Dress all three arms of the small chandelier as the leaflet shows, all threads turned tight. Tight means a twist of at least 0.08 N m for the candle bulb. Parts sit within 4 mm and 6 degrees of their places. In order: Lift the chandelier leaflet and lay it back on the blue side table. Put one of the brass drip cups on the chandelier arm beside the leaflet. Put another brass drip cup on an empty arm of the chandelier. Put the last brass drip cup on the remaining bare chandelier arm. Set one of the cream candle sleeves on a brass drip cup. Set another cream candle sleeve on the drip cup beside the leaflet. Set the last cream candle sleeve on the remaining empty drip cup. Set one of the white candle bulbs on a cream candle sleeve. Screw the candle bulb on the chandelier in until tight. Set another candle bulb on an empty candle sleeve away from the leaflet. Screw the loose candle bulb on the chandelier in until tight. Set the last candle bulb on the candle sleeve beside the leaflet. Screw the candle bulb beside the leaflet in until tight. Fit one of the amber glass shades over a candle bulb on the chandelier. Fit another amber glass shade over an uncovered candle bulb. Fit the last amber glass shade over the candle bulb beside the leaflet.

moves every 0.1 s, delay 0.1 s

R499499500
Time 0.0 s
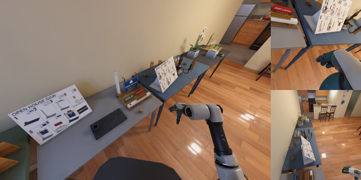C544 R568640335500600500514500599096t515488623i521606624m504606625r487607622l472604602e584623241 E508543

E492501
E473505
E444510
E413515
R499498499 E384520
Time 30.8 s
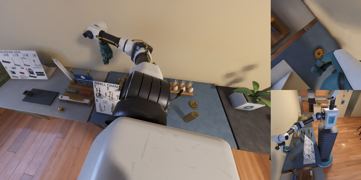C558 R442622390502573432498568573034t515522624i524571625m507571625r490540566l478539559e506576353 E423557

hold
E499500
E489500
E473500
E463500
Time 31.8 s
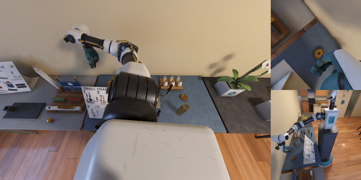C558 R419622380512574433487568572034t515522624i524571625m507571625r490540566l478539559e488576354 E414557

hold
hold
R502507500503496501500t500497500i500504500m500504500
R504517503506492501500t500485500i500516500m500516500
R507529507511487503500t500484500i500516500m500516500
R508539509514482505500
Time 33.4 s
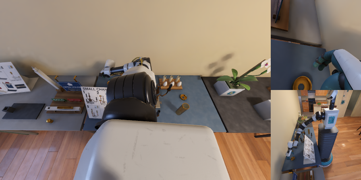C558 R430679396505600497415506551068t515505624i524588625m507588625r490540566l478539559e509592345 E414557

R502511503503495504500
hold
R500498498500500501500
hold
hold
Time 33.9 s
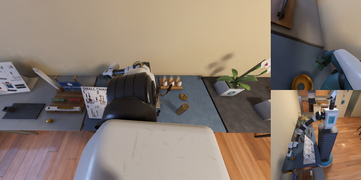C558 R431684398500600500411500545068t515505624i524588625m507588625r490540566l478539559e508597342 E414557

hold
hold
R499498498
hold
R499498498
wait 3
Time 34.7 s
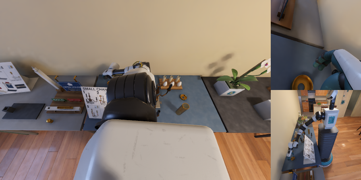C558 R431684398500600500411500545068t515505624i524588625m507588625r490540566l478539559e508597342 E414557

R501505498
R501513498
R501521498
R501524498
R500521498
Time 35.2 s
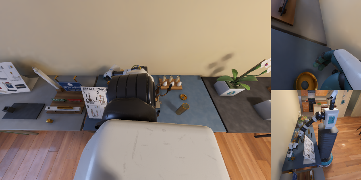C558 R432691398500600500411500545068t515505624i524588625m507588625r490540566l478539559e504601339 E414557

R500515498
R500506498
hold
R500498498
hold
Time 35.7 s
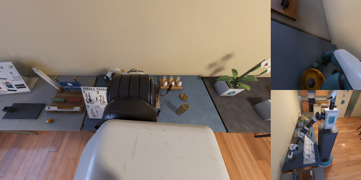C558 R432697398499600500411500545068t515505624i524588625m507588625r490540566l478539559e498606336 E414557

hold
R500497498t500506500i500495500m500495500
hold
Rt500506500i500495500m500495500
Rt500505500i500495500m500495500
Rt500504500i500495500m500495500
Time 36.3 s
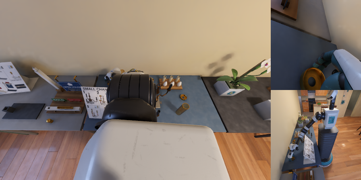C558 R432697398499600500411500545056t515511624i524582626m507582625r490540566l478539559e498606336 E414557

Rt500502500i500499500m499500500
Rt500508500i500498500m500498500r500500498l501500499
Rt501514499i499495500m500496500r500500497l501500497
R500496498t501515498i499494499m500494499r500500497
R500491498t501515498i499492499m500492498r500500497l501500497
R499483498500499499500i500491499m500491498r500500497
R498473497500497499500r500500497l501501498
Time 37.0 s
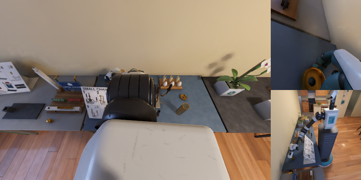C558 R432695398500600500411500545053t515513624i523581625m506582625r490540562l479539556e501605337 E414557

R495464495501493500500r500500497l500500498
R489459490500485500500
R482455485500476500500r500501497l500500498
R479456483499472500500
R479456482499471500500
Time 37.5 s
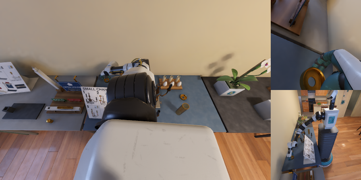C558 R427679395500600501403500525053t515513624i524581625m507581625r490540558l479539553e507592346 E414557

R478454482500470500500r499501499l500501499
R479455483500471500500
R480456484499472500500
R481458485499473500500i499492499r500502499l500501499
R485467488499479501500
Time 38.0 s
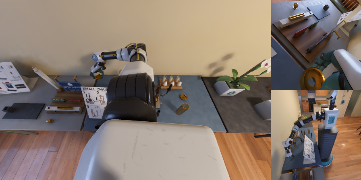C558 R415654386501600501405501468053t515513624i524581625m507581625r490542557l478541551e498577354 E414557

R490477491500486501500
R496488495500493500500
hold
hold
hold
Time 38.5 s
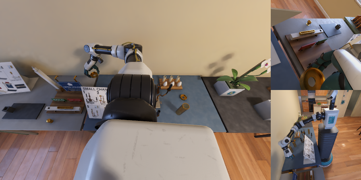C558 R412647383500600500412500452053t515513624i524581625m507581625r490543556l478541551e496578353 E414557

hold
B499500500
B492501498
B478503493
B463506489
B451508486
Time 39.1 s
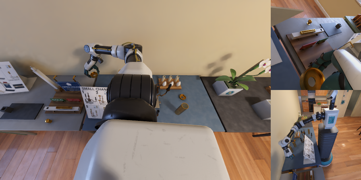C558 R413648383501600500412501452053t515513624i524581625m507581625r490543556l478541551e499578353 E414557

B444509484
B444508483
B450508485
B461506488
B474504492
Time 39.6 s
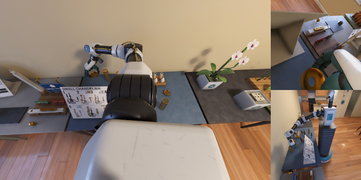C558 R411646383499600501412500452053t515512624i524581625m507581625r490543556l478541551e493578354 E414557

B489501496
B495499498
B488495496
B476492492
B466489489
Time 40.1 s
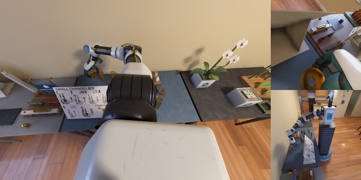C558 R413648383501600500412501452053t515512624i524581625m507581625r490543556l478541551e501578354 E414557

B459487487
B456486486
B457486487
B460487487
B467489489
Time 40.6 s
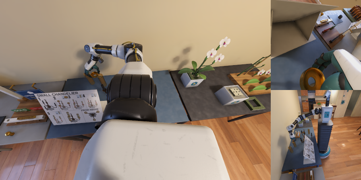C558 R411647383500600500412500452053t515512624i524581625m507581625r490543556l478541551e497578354 E414557

B474491491
B483494495
hold
Rt502516499i498492500m500493499
hold
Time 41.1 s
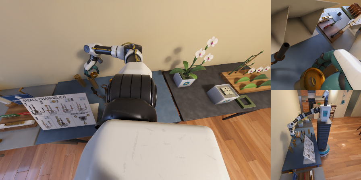C558 R410647383499600500412500452053t515512624i524581625m507581625r490543556l478541551e493578353 E414557

hold
hold
hold
hold
hold
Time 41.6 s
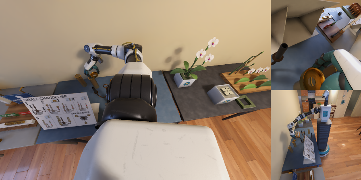C558 R412647383500600500412500452053t516513625i523581626m507581625r490543556l478541551e495578353 E414557

hold
Rt500515498
hold
R501497495500498500500
R502494490500493500500
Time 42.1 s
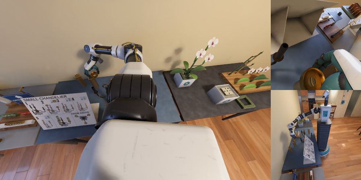C558 R412647383500600500412500452053t515513625i523581626m507581625r490543556l478541551e496578353 E414557

R502490482500487500500
R502487473500481500500
R503485466500476500500
R504483464500474500500
R504483464500473500500
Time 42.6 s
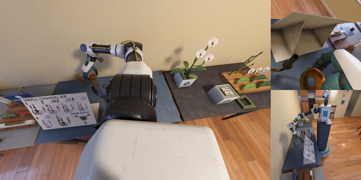C558 R412643372500600500429500430053t515513625i523581626m507581625r490543556l478541551e496575354 E414557

R503484466499474500500
R502486470499479500500
R502489478500485499500
R502493487500490499500
R501496494
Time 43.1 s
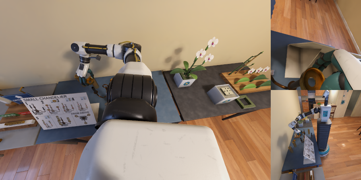C558 R414635356500600500465500406053t515513625i523581626m507581625r490543556l478541551e493578353 E414557

hold
hold
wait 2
R501499498
hold
R501499499
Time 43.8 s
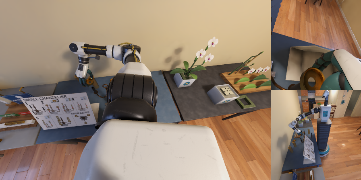C558 R414635356500600500467500406053t515513625i523581626m507581625r490543556l478541551e493578353 E414557

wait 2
R499506498
R499515497
R498523497
R498526497
R498529497
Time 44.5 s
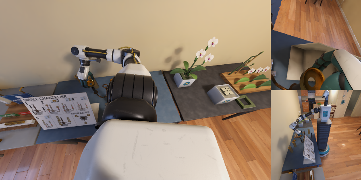C558 R413643355500600500467500406053t515513625i523581626m507581625r490543556l478541551e491587349 E414557

R499529498t500515498i500492499
R500530498
R500529499
R500528499
R500526498
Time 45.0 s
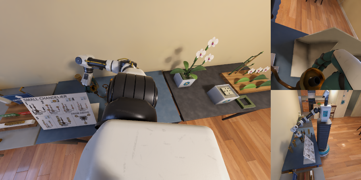C558 R413658355500600500467500406053t514512625i524580626m507581625r490543556l478541551e487596343 E414557

R501520499
R501514499
R500506499
hold
hold
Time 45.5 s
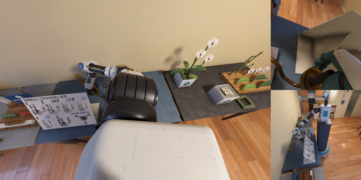C558 R413669355500600500467500406053t514512625i524580626m507581625r490543556l478541551e483602338 E414557

R501499499t502512499i499495500m499494499
Rt501504500i500498500m500498500
Rt500499500i500501500m500501500
Rt500497500i500503500m500503500
Rt500495500i500505500m500505500
Rt500494500i500507500m500507500r500498504l500500503
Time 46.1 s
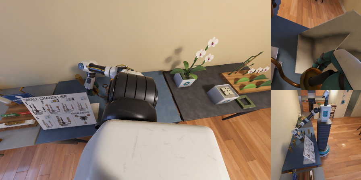C558 R413669355500600500467500406058t514510625i524583626m507584625r490543556l478541551e483602338 E414557

Ri500505500m500504500r500499503l500499503
Rt501498500i500502500r500498506l501498506
Rt501500500r500500504l500499504
Rr500500504l500500503
Rr500500502l500500502
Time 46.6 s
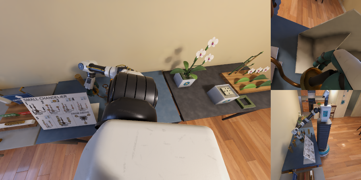C558 R413669355500600500467500406069t515505625i524589626m507589625r490541562l478540556e483602338 E414557

Rr500500502
Rl501500501
R500496499r500500501l501500501
R501489499r500499501
R501479499
R501466499r500499501
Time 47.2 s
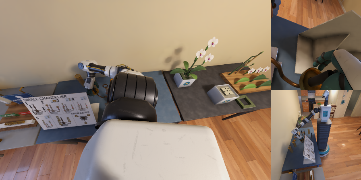C558 R413666355500600500467500406068t515505625i524589626m507589625r490541565l479539559e485600340 E414557

R500455500500501500500
R498453505500505500500
R495457512500511500500
R490471521500520500500
R487485528500526500500
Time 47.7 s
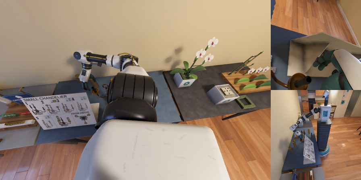C558 R411645359500600501456501410068t515505625i524589626m507589625r490540566l479539559e490586350 E414557

R486492531500528501500
R486493531500528501500
R487493531500528500500
R489494530500528500500
R493498528501529500500
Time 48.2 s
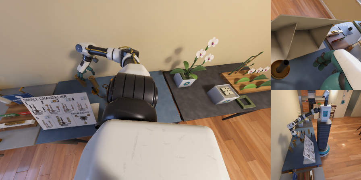C558 R405641374500600500420500439068t515505625i524589626m507589625r490540566l479539559e490583351 E414557

R498503526501529500500
R503507523501528500500
R507510520501528500500
R511514518501529500500
R514516517501528501500
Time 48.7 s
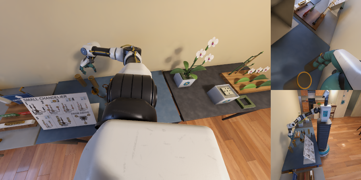C558 R404644388501600500401501488068t515505625i524589626m507589625r490540566l479539559e495580352 E414557

R517520515500529501500
R519522513500529500500
R522524512500529500500
R525526511500529500500
R526528510501529500500
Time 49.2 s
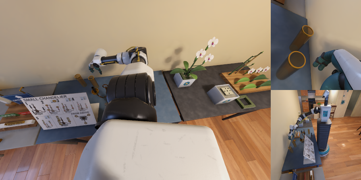C558 R415657398500600500410500544068t515505625i524589626m507589625r490540566l479539559e505584350 E414557

R528530509501529500500
R530531508500529500500
R531531507500528500500
R531532506500528500500
R530531506501526500500
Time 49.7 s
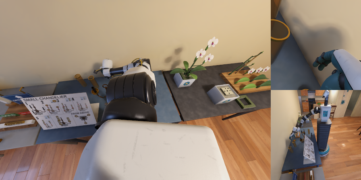C558 R428673402500600499440501580068t515505625i524589626m507589625r490540566l479539559e509595343 E414557

R524525504501520499500
R516517502500514499500
R508507500500507500500
hold
hold
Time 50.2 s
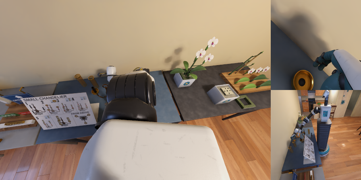C558 R440685405500600499469501595068t515505625i524589626m507589625r490540566l479539559e508604337 E414557

hold
hold
R499498499
R499498500
R499498500
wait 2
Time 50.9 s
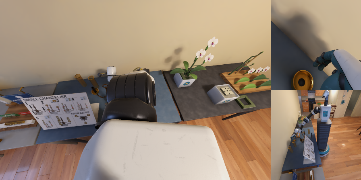C558 R439685405500600500469500595068t515505625i524589626m507589625r490540566l479539559e508604337 E414557

hold
R497503501
R495510504
R495519503
R497524500
R499522498
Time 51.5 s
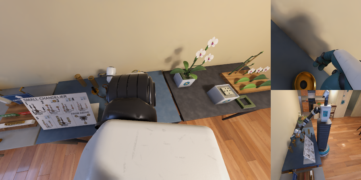C558 R438691406500600499469501595068t515505625i524589626m507589625r490540566l479539559e499610332 E414557

R500515498
R501506499
R501501499
R500498499
hold
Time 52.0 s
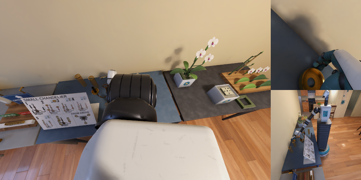C558 R438697406500600500469500595068t515505625i524589626m507589625r490540566l479539559e495612330 E414557

Rt500504500i500496500m500495500
hold
Rt500504500i500496500m500495500
Rt500504500i500496500m500495500
Rt500504500i500496500m500495500
Rt500504500i500495500m500495500
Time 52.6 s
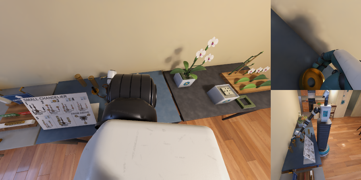C558 R438697406500600500469500595057t515510625i524583626m507582625r490540566l479539559e495612329 E414557

Rt500499500i500495500m500501500
Rt500502500i500499500m500499500
Rt500509499i499498499m500496499r500500498l500500499
Rt501515498i499495499m500493498r500500497l500500497
R500497499t501515498i499494499r500500497
R500491498t501515499i499492500m500491499r500500497l501501498
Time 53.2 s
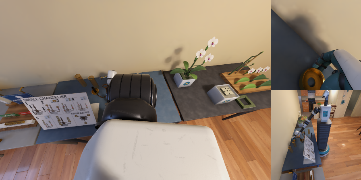C558 R438697406500600500469500595054t515512624i524581625m506580625r490540564l479540557e495612329 E414557

R500484498r500500497l501501498
R499476499501497500500r500500497l501501498
R498471498501492500500r500500497l500500498
R495473497500484500500
R493480495499477500500t500516498i500493499r500501497l500500498
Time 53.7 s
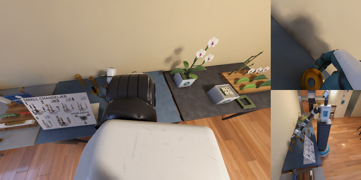C558 R437687406500600501461499592053t515511624i524580626m506579626r490540559l479541554e505605336 E414557

R492484495500473500500
R492484495500472500500
R491484495500473500500r499501499l500501499
R491483495500473500500
R491482495500473500500
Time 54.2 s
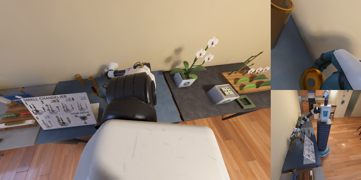C558 R433680404500600500426500567053t515511624i524580626m507579626r490541557l479541552e509597342 E414557

R490480494500473500500i499493499r500502499
R487476492499473500500
R484471491499473500500
R481466489500475500500
R480463488500477500500
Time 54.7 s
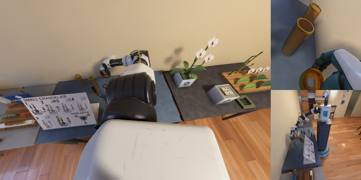C558 R427670402500600500403500523053t515511624i524580625m507579626r490543556l478542551e505584350 E414557

R483467490500483500500
R488476493499490500500
R494487495
R499494497500499499500
hold
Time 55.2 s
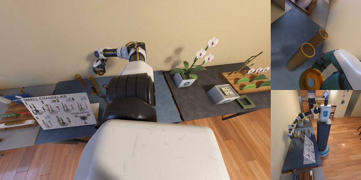C558 R419656398499600500400499497053t515511624i524580625m507579626r490543556l478542551e501576354 E414557

R501498498500500500500
hold
Rt502516498
hold
hold
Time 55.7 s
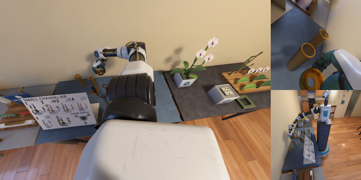C558 R419656398500600500400500497053t515511624i524580625m507579626r490543556l478542551e500576354 E414557

hold
R501498498
hold
R501497498
hold
hold
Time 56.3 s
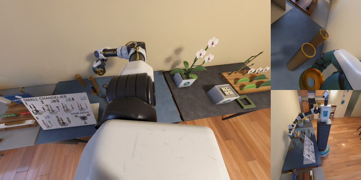C558 R420656398500600500400500497053t516511624i524580625m507579626r490543556l478542551e501576354 E414557

B498501496
B491503485
Rt500515499m500492498 B481507468
B471512452
B464515441
